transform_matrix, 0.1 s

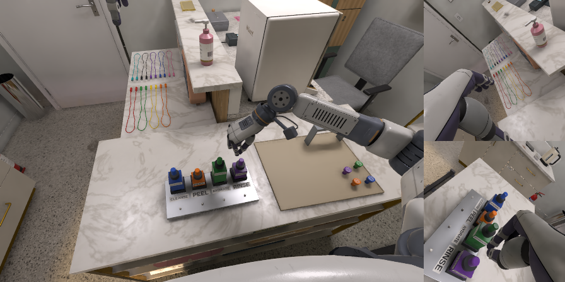R 463 -176 184, 0 0 -100, 0 100 0, 0, tips 13 41 124, 18 51 126, 6 44 68, -10 41 60, -21 41 55. L 619 80 560, 0 0 -100, -100 0 0, 96, tips 15 12 123, 21 -106 124, 4 -106 125, -13 -107 122, -28 -104 102. Base. Camera 124 -16 688, 62 -13 -77, -20 -98 0
right matrix: -1.000 -0.001 -0.002 0.463 -0.001 1.000 0.002 -0.176 0.002 0.002 -1.000 0.184; gripper: 0.000; thumb: 0.013 0.041 0.124; index: 0.018 0.051 0.126; middle: 0.006 0.044 0.068; ring: -0.010 0.041 0.060; little: -0.021 0.041 0.055
left matrix: 0.000 -1.000 0.000 0.619 -1.000 0.000 -0.001 0.080 0.001 0.000 -1.000 0.560; gripper: 0.096; thumb: 0.015 0.012 0.123; index: 0.021 -0.106 0.124; middle: 0.004 -0.106 0.125; ring: -0.013 -0.107 0.122; little: -0.028 -0.104 0.102
base: 0.000 0.000 0.000

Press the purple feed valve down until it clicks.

right matrix: -1.000 -0.001 -0.004 0.463 -0.001 1.000 0.000 -0.193 0.004 0.000 -1.000 0.165; thumb: 0.015 0.047 0.123; index: 0.018 0.047 0.124; ring: -0.011 0.041 0.060
left matrix: 0.001 -1.000 0.000 0.620 -1.000 -0.001 0.000 0.081 0.000 0.000 -1.000 0.560
